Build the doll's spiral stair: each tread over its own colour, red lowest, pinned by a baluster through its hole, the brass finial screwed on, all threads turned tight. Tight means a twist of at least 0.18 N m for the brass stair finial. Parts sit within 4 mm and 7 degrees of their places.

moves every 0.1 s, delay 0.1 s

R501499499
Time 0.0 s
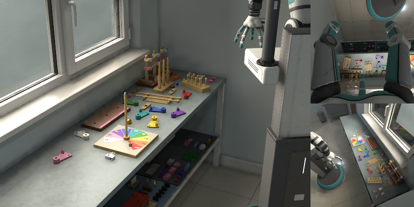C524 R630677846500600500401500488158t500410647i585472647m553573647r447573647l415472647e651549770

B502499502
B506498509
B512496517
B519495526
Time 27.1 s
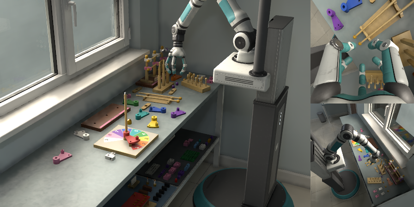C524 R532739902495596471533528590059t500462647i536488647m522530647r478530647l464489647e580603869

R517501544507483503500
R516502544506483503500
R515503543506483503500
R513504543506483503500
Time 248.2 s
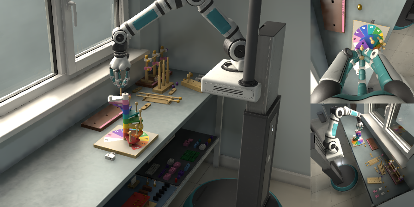C524 R455711775500600500533500406009t500487647i511496647m507509647r492510647l487496647e545601787

R505503500499500500500
R504504501
R503504501
R502505500
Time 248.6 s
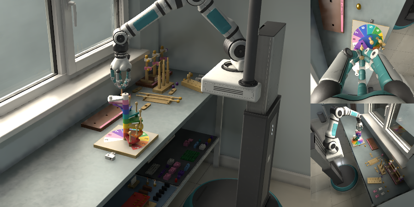C524 R456713775500600499533499406009t500487647i511496647m507509647r492510647l487496647e545601787

R502505500
R501504501
R501503501
R501503500
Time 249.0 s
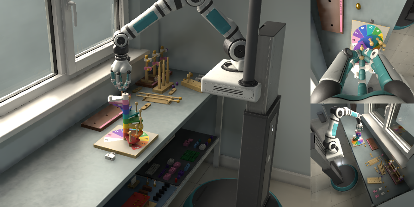C524 R456715775500600499533499406009t500487647i511496647m507509647r492510647l487496647e544601787

R502504500
R501503500
R500501500
R499500500
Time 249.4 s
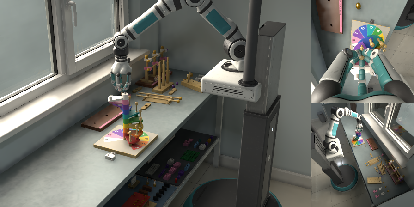C524 R456717774500600499533499406009t500487647i511496647m507509647r492510647l487496647e543602787

hold
Ri486503492m495489493
R501501500
R501503500
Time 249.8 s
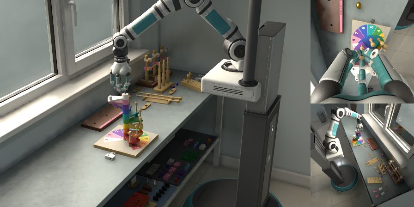C524 R456717774500600499533499406009t500487647i511496647m507509647r492510647l487496647e543603787

R502504501
R502503501
R502503500
R501504500
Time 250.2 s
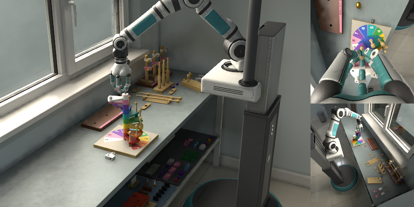C524 R456720774500600499533499406009t500487647i511496647m507509647r492510647l487496647e542603786

R501504501
R501502501
hold
R502500500
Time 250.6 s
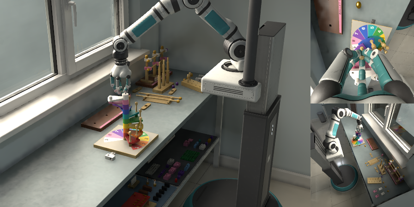C524 R456721774500600499533499406009t500487647i511496647m507509647r492510647l487496647e541604786

hold
hold
Rt500508496i490502495m497492496r503493496l512502494
Rt500502499i497501499m499498499r501498499l503501499
Rt500499500i501500500m500501500r500501500l499500500
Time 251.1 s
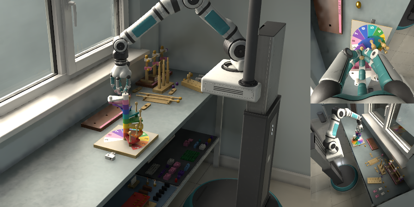C524 R456721774500600499533499406009t500487647i511496648m507510647r492510647l487496648e541604786

hold
Rt500499499m500500499r499500499
R501498501i501499499m501501499r499501499l499500499
R501491501t500497500i503499500m502503500r498503500l497499500
R501484503t500494500i508497499m505506500r496505500l494498499
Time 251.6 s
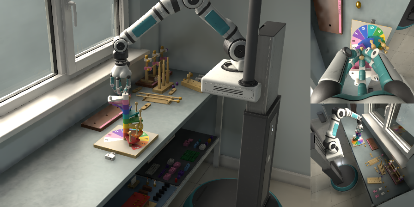C524 R456721774500600499533499406013t500485647i513496647m508511647r491512646l485495647e542603786

R503479509500501500500t500491500i510497499m506508500r494507500l492497499
R506478518500503500500t500490499i511497499m507509499r494509500l491497499
R513482532500506500500t500493500i508497500m505507500l493497500
R519487543500507500500m503504500
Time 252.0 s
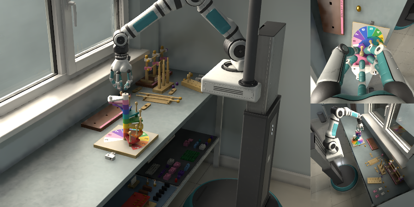C524 R457713780500600499530499405034t500475646i523493646m514520646r485520646l477493646e547599790

R524492547500508500500
R526496547500509500500l499500500
R526498546501509500500
R526500546501509500500
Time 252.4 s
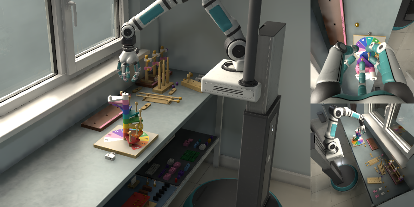C524 R467710800500600499518499402039t500472647i526491646m516522647r484523646l474491647e555593798

R527501546500510499500
R527502547500510499500
R526503547501510500500
R527505546501510500500
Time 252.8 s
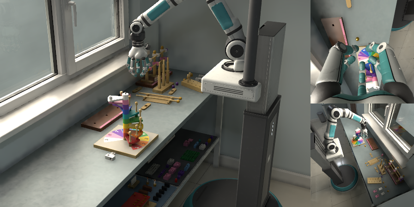C524 R478711821500600499503499400039t500472647i526491646m516522647r484523646l474491647e561590804

R527506545500511500500
R527506546500511500500
R527506546501511500500
R527507545501511499500
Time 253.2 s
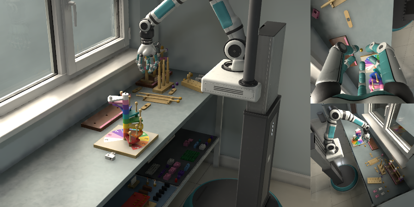C524 R490714841500600499486499401039t500472647i526491646m516522647r484523646l474491647e565590811

R527508545501511499500
R527509545501511500500
R528510545500511500500
R527510545500511500500
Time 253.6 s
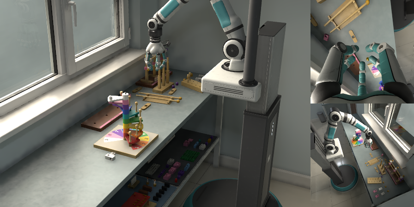C524 R501718861500600499470499405039t500472647i526491646m516522647r484523646l474491647e567591819

R527511545501510500500
R527511544501510500500
R527512544501510500500
R526512544501510500500
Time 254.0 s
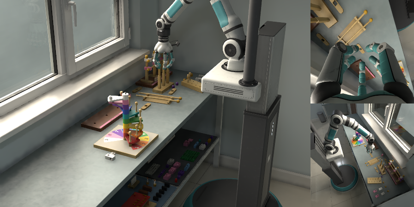C524 R513723880500600499455499411039t500472647i526491646m516522647r484523646l474491647e568594829

R526513544501510499500
R527513544501509499500
R527514543500509500500
R526515543500509500500
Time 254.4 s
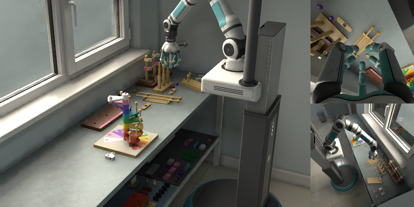C524 R524729900501600499443500418039t500472647i526491646m516522647r484523646l474492647e569600840

R526516543501508500500
R526517542501508500500
R526517542501508500500
R525518542501507500500
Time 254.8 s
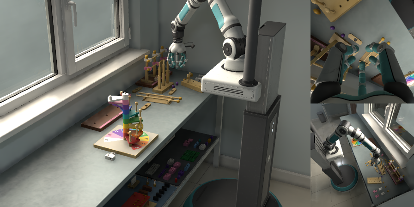C524 R535737919500600499433499426039t500472647i526491646m516522647r484523646l474491647e572609853

R525519541501507500500
R525520540501507500500
R523521537501506500500
R521521533501505500500
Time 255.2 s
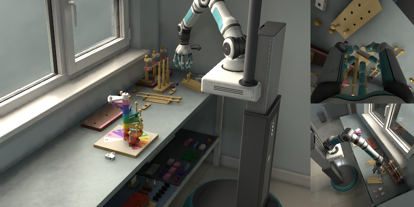C524 R546746937500600499425499434039t500472647i526491646m516522647r484523646l474491647e575622865

R517519526501504500500
R512516519
R507512510501501500500
R503508504
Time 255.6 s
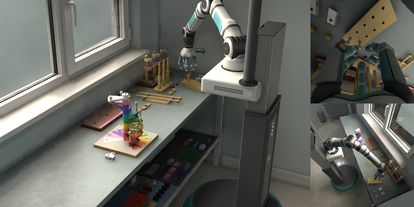C524 R552755948500600499422500437039t500472647i526491646m516522647r484523646l474491647e577631871

hold
hold
hold
hold
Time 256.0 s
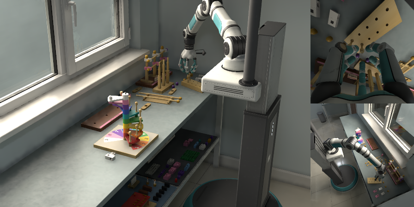C524 R553756949500600500422500437039t500472647i526491646m516522647r484523646l474491647e577632871

R500499499
R500499498
hold
R500498498
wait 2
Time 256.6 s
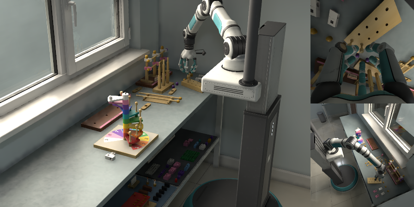C524 R552756949500600500422500437039t500472647i526491646m516522647r484523646l474491647e577632871

R500503499t500502500i499501500m499499500r500499500l501500500
R499508500t500506500i496502500m497496500r502496500l505501500
R499512500
R500514500t500506500i495501500m497496500r503496500l505502500
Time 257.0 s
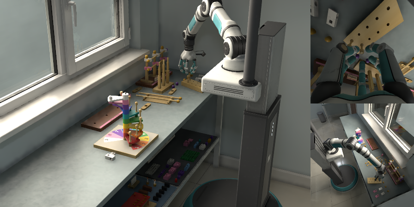C524 R552759949500600500422500437032t500477647i524493647m514520647r485520646l477492647e577634872

R501513499t500506500i495501500m497496500r503496500l505502500
R501509499t500506500i495501500m497496500r503496500l505502500
R500504498t500506500i495502500m497495500r503496500l505502500
R500500499t500506500i495502500m497495500r503496500l505502500
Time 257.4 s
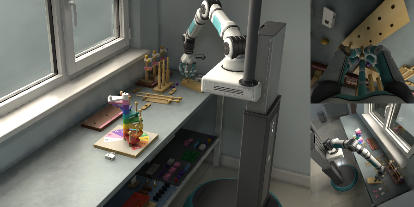C524 R552764949500600500422500437020t500484647i518494647m511515647r488516647l482494647e576637873

Rt500506500i495502500m497495500r503496500l505502500
Rt500506500i495502500m496495500r503496500l506502500
Ri495502500m496495500r503496500l506502500
R500498499t500501499i494502500m499499499r501500500
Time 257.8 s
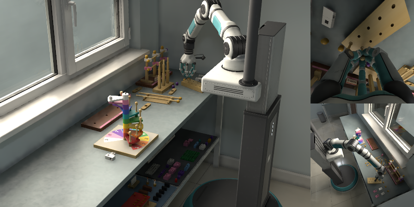C524 R552764949500600500422500437012t500489648i513496647m509512649r490513648l487496648e576637873

R500492498i494502499r500500499l501500499
R500484498t500503498i496501499m497497498r502498498l503501498
R497474493500499500500t500507497i494502496m493491496r505493496l509503495
R492469485500498500500t500510495i489503493m491488493r508489494l514504493
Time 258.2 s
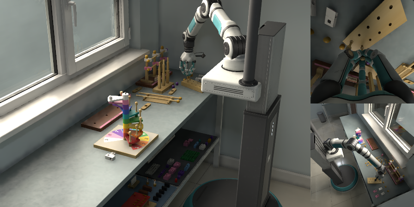C524 R552760949500600500422500437012t500489647i511497648m509512648r490513647l487496648e576635872

R484468475500495500500t500512494i487504491m489485490r510487492l517505491
R478471465500492500500l516505491
R475474460500491500500
R474476458499491500500
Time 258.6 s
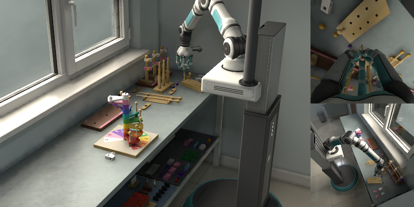C524 R543745935500600501429500429009t500491647i510497647m508511648r491512647l489497648e573618861

R474478458499490500500
R474479458499489500500
R473480458500489500500
R473480457500489500500
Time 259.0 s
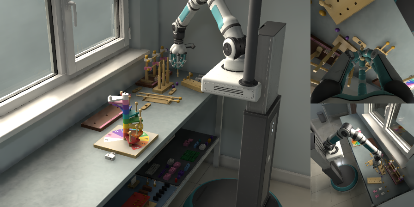C524 R531736916500600500441501419009t500491647i510497647m508511648r491512647l489497648e569607849

R473481457499488500500i489504493
R474482457499488500500
R474482458499488500500
R473482458499487501500
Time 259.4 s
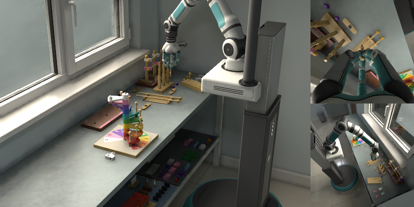C524 R519729898501600500457500410009t500491647i510497647m509511648r491512647l489497648e567599837

R473482457500486501500
R474483457500486500500
R474483457499486500500
R473484457499486500500
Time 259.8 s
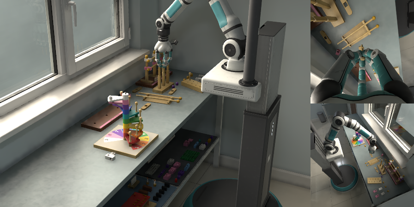C524 R507721879500600500477500403009t500491647i510497647m509511648r491512647l489497648e565594826

R474484457499486500500
R474484457499486500500
R474484457499486501500i490505494m488486489l515504491
R473485457500485501500
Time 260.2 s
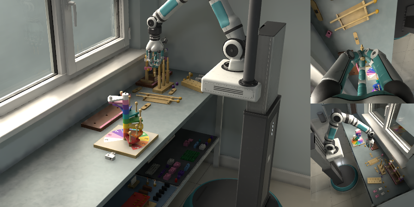C524 R495715860500600500499500400009t500491647i510497647m508511648r491512647l489497648e564591817

R474485457500485500500
R474485457499486500500
R474486457499486501500
R474486457499486501500
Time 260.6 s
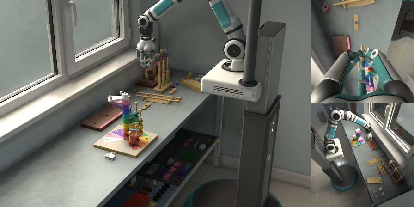C524 R482709840500600500521500402009t500491647i510497647m508511648r491512647l489496648e562590809

R474486456499486500500
R474487456500486500500
R475488456500487500500
R475488456499487500500
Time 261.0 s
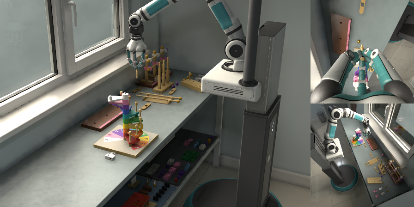C524 R470703821501600501541500409009t500491647i510497647m508511648r491512647l489496648e558592803

R475488456499487501500
R476489456499487501500
R476491455499488500500t500512493i491504495
R476492455500489500500
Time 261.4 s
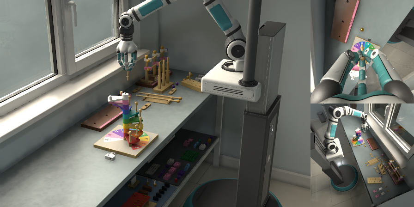C524 R459699801501600500558500418009t500491647i510497647m508511648r491512647l489496648e552595797

R477494454500489501500
R478496454499489501500
R481500455499490500500
R484505459499491500500
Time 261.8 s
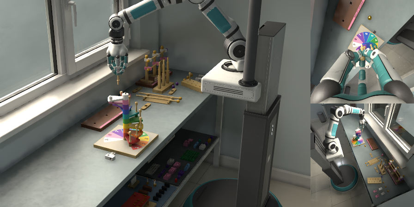C524 R449698780501600500570500429009t500491647i510497647m508511648r491512647l489496648e545601789

R491510468500493501500
R497513477500495501500
R502511487499497501500
R503508494499498500500
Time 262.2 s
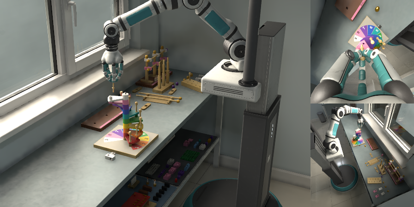C524 R446703769500600500576500435009t500491647i510497647m508511648r491512647l489496648e541604785

R503504498
Ri491505495m487485489l515503492
hold
hold
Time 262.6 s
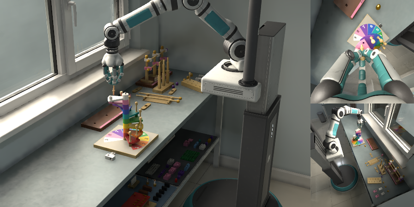C524 R447704769500600500576500436009t500491647i510497647m508511648r491512647l489496648e541605784

hold
hold
R502499502
hold
R502499502
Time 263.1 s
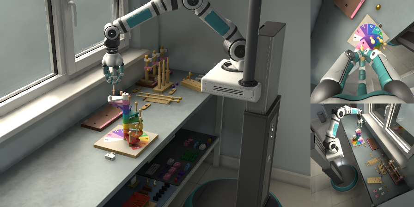C524 R447704769500600500576500436009t500491647i510497647m508511648r491512647l489496648e541605785

hold
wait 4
R502500501
R502502502498500498500
R503503503496500496500
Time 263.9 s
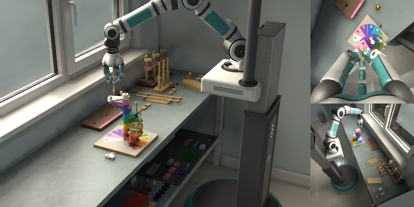C524 R447705769501600499576499436009t500491647i510497647m508511648r491512647l489496648e540605785

R502504503497500497500
R502504502498500498500i491504495m487484488
R502504501
R502504501
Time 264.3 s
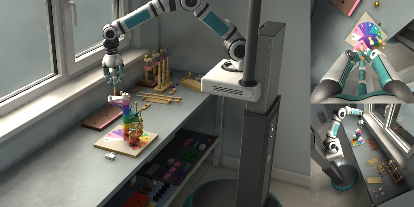C524 R447707770505600495576493436009t500491647i510497647m508511648r491512647l489496648e538607786

R502504500
R501504500
R501504500
R501503501
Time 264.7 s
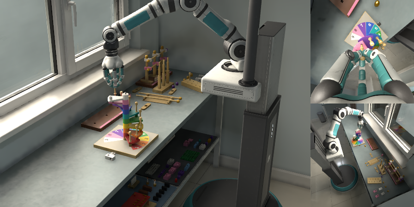C524 R447709770505600495576493436009t500491647i510497647m508511648r491512647l489496648e538607786

R502503501
R501502500
R501500499t500513492m487484487l515504491
hold
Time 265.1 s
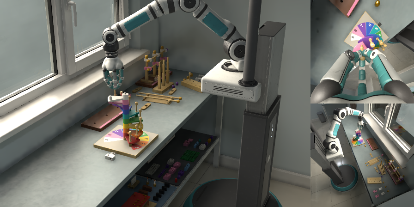C524 R447711770505600495576493436009t500491647i510497647m508511648r491512647l489496648e537608786

R501499500
R501501500
R502503500
R502504501
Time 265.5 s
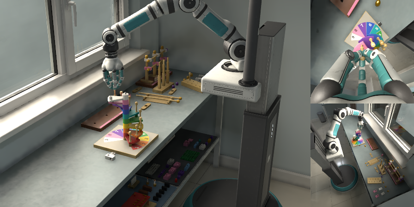C524 R447711770505600495576493436009t500491647i510497647m508511648r491512647l489496648e537608786

R501503501
R501503500
R501504500
R501504500
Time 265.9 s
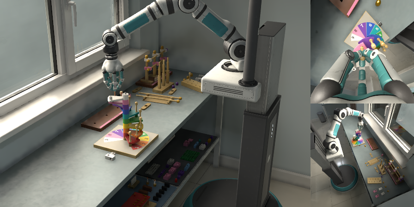C524 R447714770505600495576493436009t500491647i510497647m508511648r491512647l489496648e536609785

R501502500
R501500500
hold
R502499501
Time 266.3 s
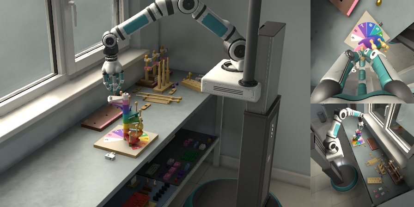C524 R447715769505600495576493436009t500491647i510497647m508511648r491512647l489496648e536610785

hold
Rt500510495i494503496m490488491r508491494l511503494
Rt500503498i498501498m496496497r503497498l504501498
Rt500499500i500499500m500501500r499500500l499500500
Rr499500500
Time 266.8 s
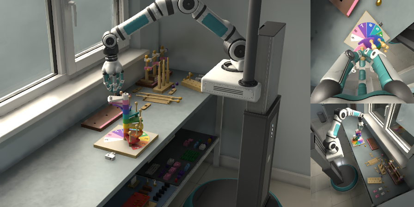C524 R447715770505600495576493436012t500490648i511496647m509512649r490513648l487496648e536609785

Ri501500500m500500499r500500499
Rt500499499m500500499r500501499l500500499
R501498500t500497499i503499499m502502499r499502499l497499499
R501491501t500493499i505498499m503505499r496505499l494498499
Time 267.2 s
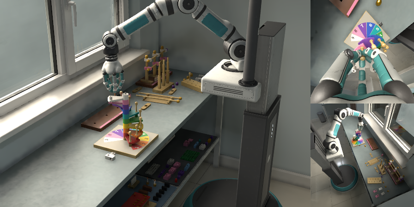C524 R447715770505600495576493436015t500488647i513496647m510513648r489514647l486496648e536609785

R501484503t500491500i508497500m504507499r495507500l492497499
R502480510500501501500t500490500i509497500m505507499r494508500l491497499
R505481520500503500500t500490500i510497500m505507500r494508500l491497500
R513488533501504500500m503504500r497505500
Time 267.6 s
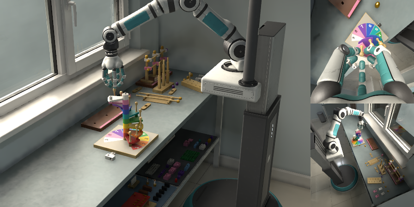C524 R447708774505600495575493434035t500476647i522493646m515520646r483522647l477493646e539606787

R521495544501505500500r499502500
R526501548500506500500i502499500r501499500
R527504548500506500500
R527505547501506500500r501498500
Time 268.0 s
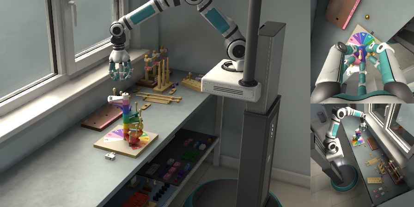C524 R457708794504600495569494428040t500473647i526492646m516522647r483524647l473491647e546599795

R527506547501506500500
R528507547501506500500
R528508547501506500500
R528508546501506500500
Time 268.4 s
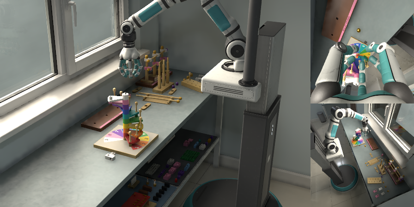C524 R469711814503600496562494422039t500473647i526491646m516522647r483523647l473491647e552595803

R528508546501507500500
R528508546501507500500
R529509546501507500500
R529510545501507500500
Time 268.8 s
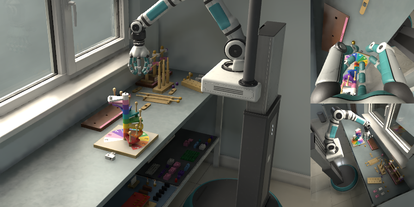C524 R481715835503600496554495416039t500473647i526491646m516522647r483523647l473491647e557593810

R528510545502507500500
R528510545502507500500
R528510546501507500500
R529510546501507500500
